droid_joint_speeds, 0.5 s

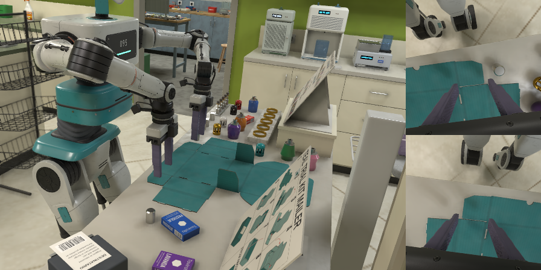R joints 103 38 -121 122 -94 61 -96, 362 -132 855, 1 8 -100, 4 100 8, 69. L joints 86 53 -101 121 81 -75 67, 374 186 854, 1 -8 -100, 4 100 -8, 69. Torso joints 368. Base. Camera 764 -1118 1415, -25 89 -38, 95 30 8

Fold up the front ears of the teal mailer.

[-0.04, -0.01, -0.02, -0.01, -0.05, -0.02, 0.02, 0.46, -0.04, 0.00, -0.02, 0.00, -0.05, 0.03, 0.01, 0.46, -0.001, 0.000, 0.000, 0.000]
